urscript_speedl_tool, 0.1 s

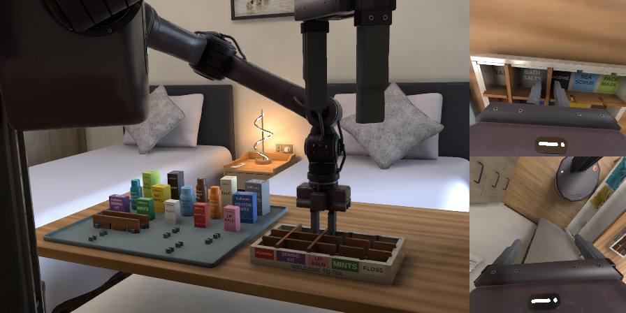R 91 44 471, 0 100 0, -20 0 98, 110. L 184 412 1136, 0 100 0, 89 0 -45, 24. Base. Camera 448, -1 19 98, 100 4 0

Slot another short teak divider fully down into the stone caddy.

speedl(in_tool([0.000, 0.000, 0.000, 0.00, 0.00, 0.00]), a=5) # right
rq_move(0) # right
speedl(in_tool([0.010, 0.002, -0.073, 0.00, 0.00, 0.00]), a=5) # left
rq_move(199) # left
set_base([0.000, 0.000, 0.00])
